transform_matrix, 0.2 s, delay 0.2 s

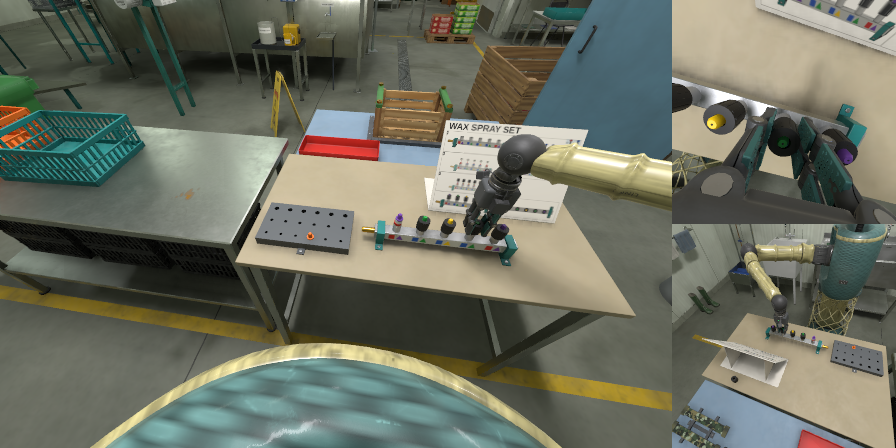R 665 -314 77, 0 1 -100, -1 -100 -1, 31. Base. Camera 128 11 617, 66 10 -74, 15 -99 0
matrix: 1.000 -0.006 -0.003 0.665 -0.006 -1.000 0.011 -0.314 -0.003 -0.011 -1.000 0.077; gripper: 0.031
base: 0.000 0.000 0.000

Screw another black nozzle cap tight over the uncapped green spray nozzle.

matrix: 1.000 -0.008 -0.003 0.665 -0.008 -1.000 0.011 -0.313 -0.003 -0.011 -1.000 0.073; gripper: 0.020
